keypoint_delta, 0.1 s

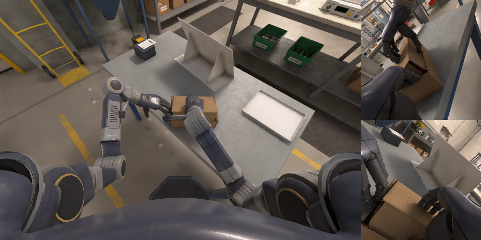R 43 541 363, 1 96 27, 3 -27 96, 66, tips 15 5 124, 21 86 125, 5 87 125, -12 84 121, -28 82 109. L -111 571 357, 17 98 2, -98 17 -4, 96, tips 15 12 123, 21 -104 125, 4 -106 125, -12 -106 121, -28 -105 102. Base. Head 0 60. Camera 1454, 0 87 50, 100 0 0

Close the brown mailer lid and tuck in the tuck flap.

R500497514501496474500518470t500502500i500499500m500498500r500500500l500500500 L503501502501496496484506496i500498499m501510502r500500500l500500500 B500500500
